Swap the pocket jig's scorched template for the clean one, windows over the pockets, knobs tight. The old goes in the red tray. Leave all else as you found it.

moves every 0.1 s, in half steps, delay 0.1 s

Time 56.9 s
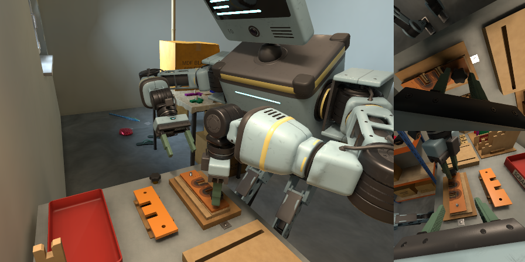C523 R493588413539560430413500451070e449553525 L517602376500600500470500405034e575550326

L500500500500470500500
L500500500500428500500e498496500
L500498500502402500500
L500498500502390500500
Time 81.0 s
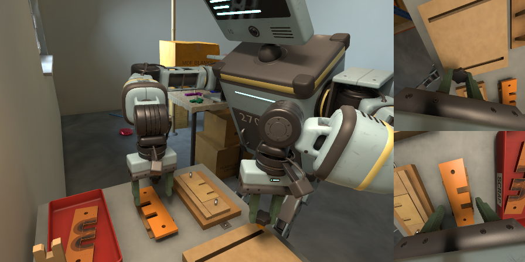C523 R475602375500600500413500451074e458538449 L537591346500600500400500502030e608549318

R500508498
hold
hold
hold
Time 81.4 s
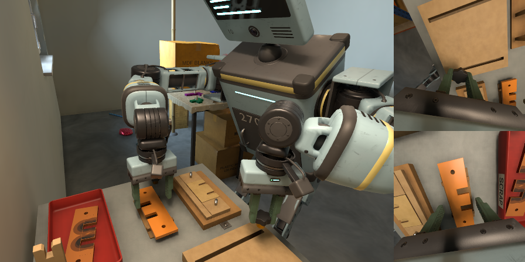C523 R475604374500600500413500451074e458539448 L538591346500600500400500502030e608549318

R500508500
R500520500500502500500
R500528500
R500528500500502500494
R500524500
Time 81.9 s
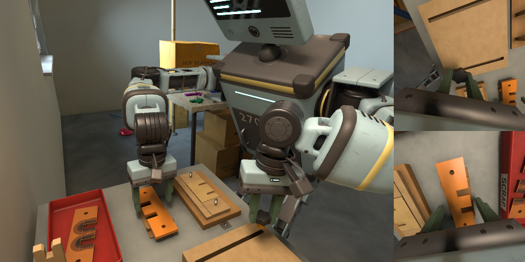C523 R475607374500600500413500452074e458541448 L538591346500600500400500502030e608549318

R500518500500500500476
R500510500
hold
hold
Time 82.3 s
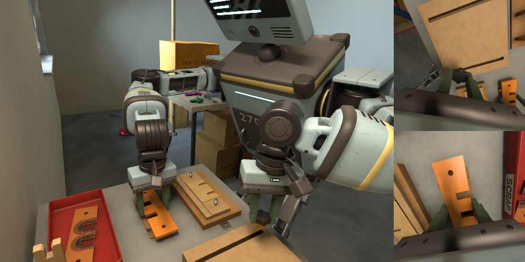C523 R475611374500600500412500452055e459543448 L538591346500600500400500502030e608549318

R500502500
R500496500
R500486500
R500468500
R500454502500498500500
R504442504500486500500e498466504
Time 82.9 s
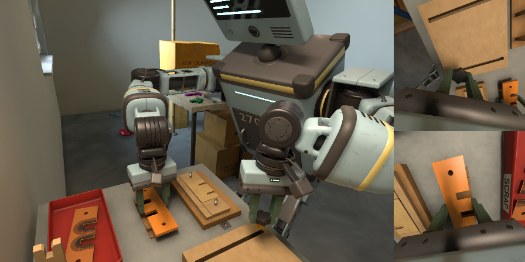C523 R475608374500600500412500452055e458541448 L537591346500600500400500502030e608549318

R512442506500470500500e498460508
R520460509500448500500e498476506
R527482515500428500500e496490506
R531496519502414500500e494498510
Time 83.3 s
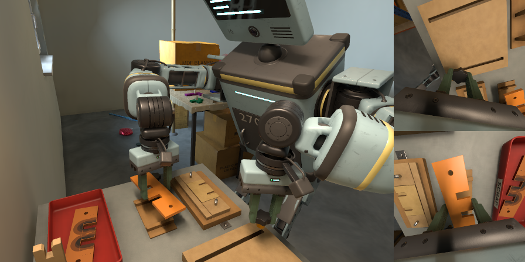C523 R478597375500600500425500434055e458535449 L538591346500600500400500502030e608549318

R531500519502412500500
R533500517500410500500
R533500517500410500500
R533500517502410500500
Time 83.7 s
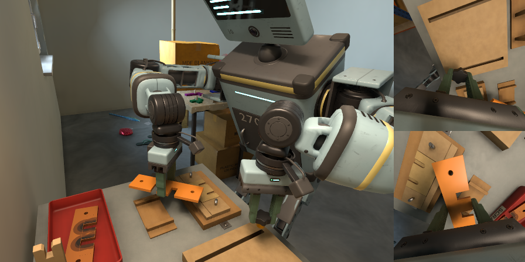C523 R485596380500600500489500401055e457535451 L538591346500600500400500502030e608549318

R533500519502410500500
R533500519502408500500
R533500519500408500500
R533500519500410500500
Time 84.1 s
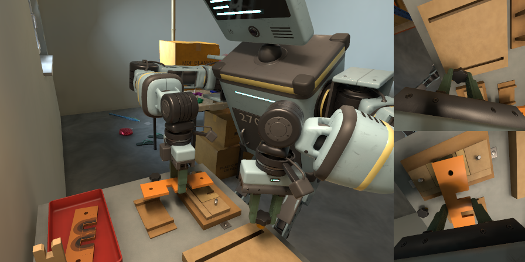C523 R491596383500600500546500411055e456536451 L538591346500600500400500502030e608549318

R533500517502410500500e502494498
R533500517502410500500
R533498517502410500500
R533498519500410500500
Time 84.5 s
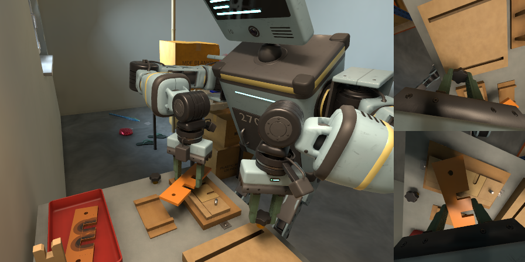C523 R499596387500600500591500459055e457536451 L538591346500600500400500502030e608549318

R533500519500410500500
R529500517500416500500
R527502513502426500500
R520506509500448500500
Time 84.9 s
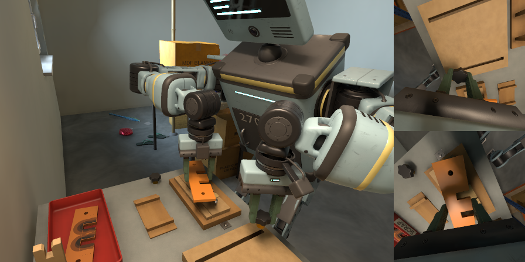C523 R505596391500600500597500523055e457537451 L538591346500600500400500502030e608549318

R512510506500468500500
R504514504500486500500
R502516502
R500512500
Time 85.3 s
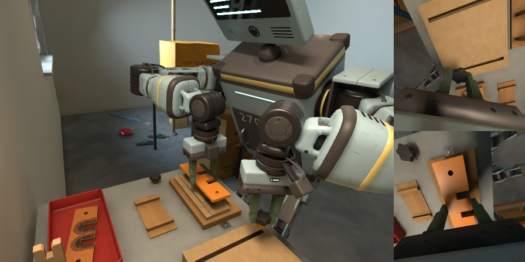C523 R508599393500600500587500549055e457539450 L538591346500600500400500502030e608549318

R500506500500500500500
R500504500
hold
hold
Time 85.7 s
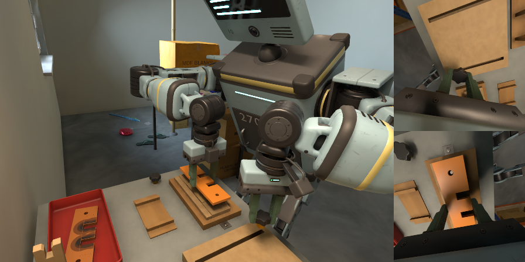C523 R508600393500600500587500549055e457540450 L538591346500600500400500502030e608549318

hold
R500504502
R500508502
R500512500500502500500
R500514500
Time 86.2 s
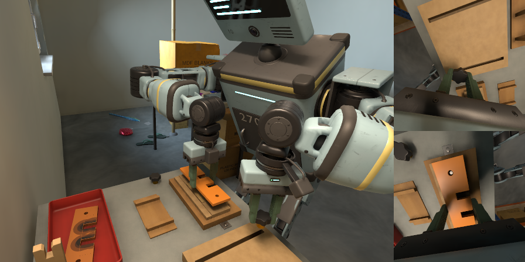C523 R508601393500600500587500549055e457540450 L538591346500600500400500502030e608549318

R500518500e500502500
R500520500
R500514500
R500510500
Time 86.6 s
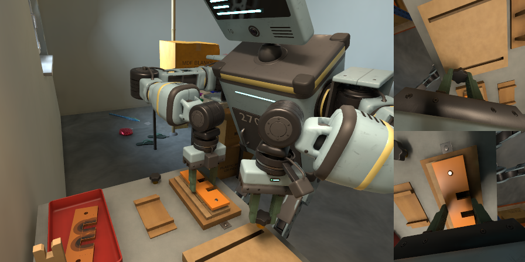C523 R508606393500600500588500548055e457542450 L538591346500600500400500502030e609549318

hold
hold
R500502500500500502515
hold
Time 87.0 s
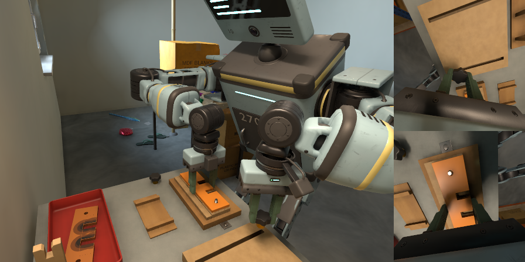C523 R508606393500600500588500548055e457542450 L538591346500600500400500502030e609549318

hold
hold
R500498500 L498500502
R500486500 L492498512
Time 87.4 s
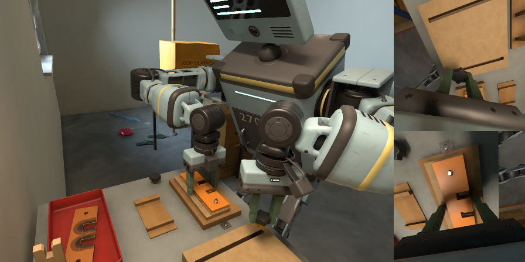C523 R508607393500600500588500548070e458542450 L538591346500600500400500502030e609549318

R498470502 L483496527
R484454509500510500500 L466494551
R465446517500524500494 L451492574e420494507
R431462533500546498500 L440490592e399490516
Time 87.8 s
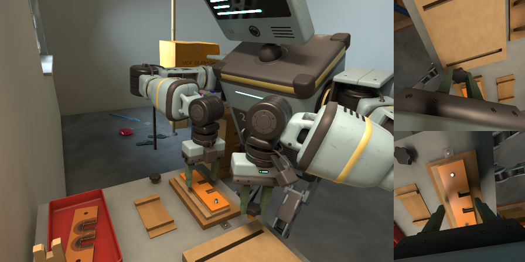C523 R506599394500600500590500544070e457539451 L532590353500600500400500502030e602549318

R404488546500564498489 L438488597
R392500552498574500500 L444490590
R396502550500572500500 L455494572e425486527
R408500544500564500500 L472504543e459488516
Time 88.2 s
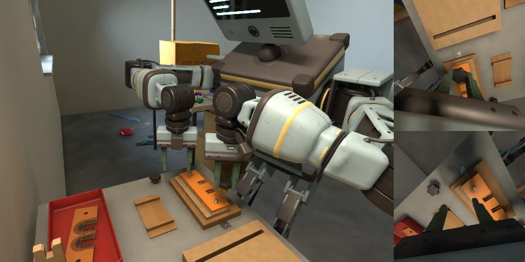C523 R483596405500600500600500492059e447537472 L519588374500600500400500502030e576547325

R423504537500554500497 L487514519
R449514524500536500500 L496514504
R473522513500518500500e497506518 L500508500
R490524504500506502500e498506506 L502504498
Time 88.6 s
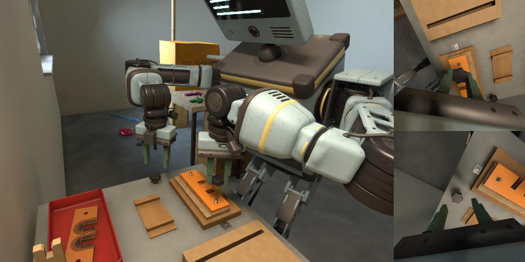C523 R472598410501600500594499465056e445538481 L517590377500600500400500502030e574547326

R498520502e500504500
R500516500
R500508500
hold
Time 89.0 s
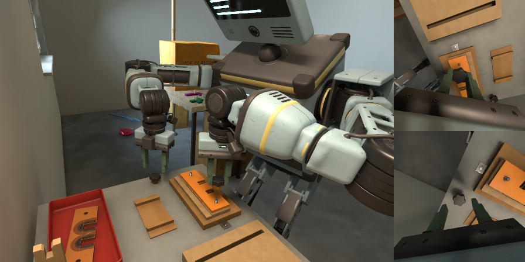C523 R471602411500600500593500463056e444539482 L517590377500600500400500502030e574547326

hold
L500508500
L500518500
L500530500
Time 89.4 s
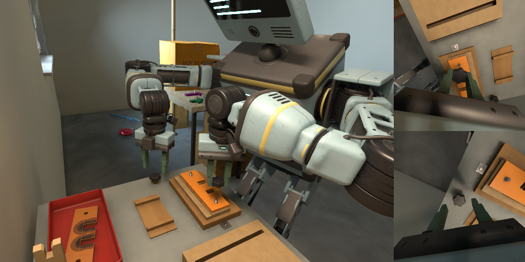C523 R471602411500600500593500464056e444539482 L517592376500600500400500502030e574547326

L500534500
L500528500
L500520500
L500516500
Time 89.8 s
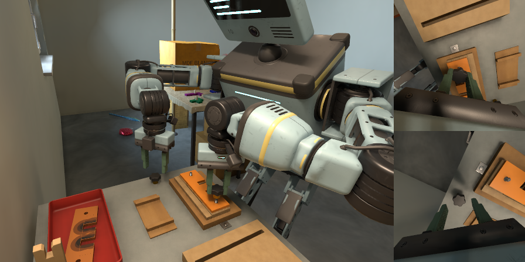C523 R471602411500600500593500464056e444539482 L517598377500600500400500502030e575551326

L500514500
L500512500
L500510500
hold
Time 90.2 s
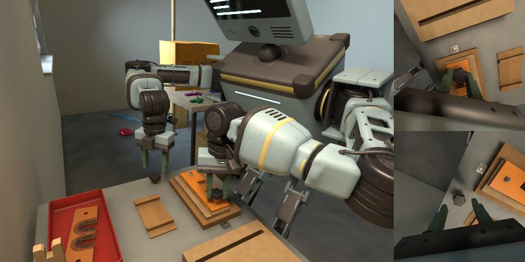C523 R471602411500600500593500464056e444539482 L517601377500600500400500502030e575553326

hold
L500502500500546500500
L500502500500590500500
L500502500498610500500e500490498
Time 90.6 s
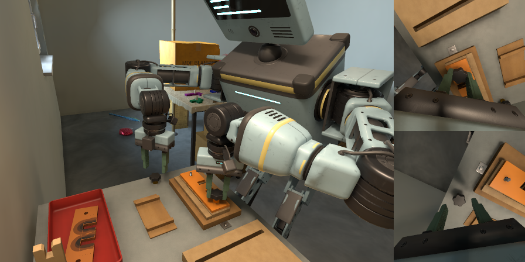C523 R471602411500600500593500464056e444539482 L517601377500600500406500533030e575553326

L500502500498612500500
L500502500498614500500
L500502500498614500500
L498502500498614502500
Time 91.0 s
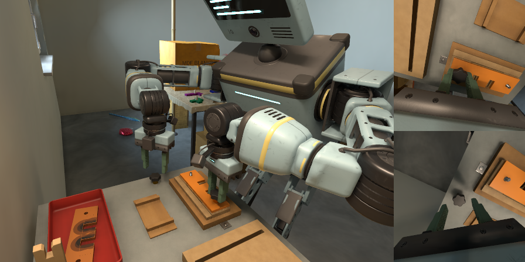C523 R471602411500600500593500464056e444539482 L517601377501600501460500592030e575551326

L498502500498614502500e498488500
L498502500498614502500
L498502500498614502500
L498502500498614502500
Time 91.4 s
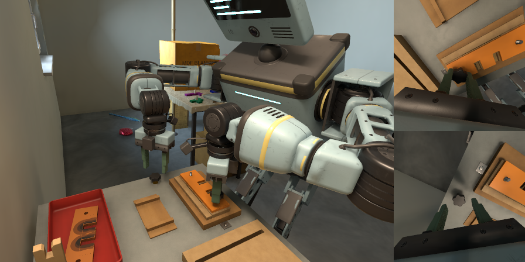C523 R471602411500600500593500464056e444539482 L517601376501600501542499591030e575550326

L498502500498614504500
L498502500498614504500
L498502500498612504500e500490500
L498502502498612502500
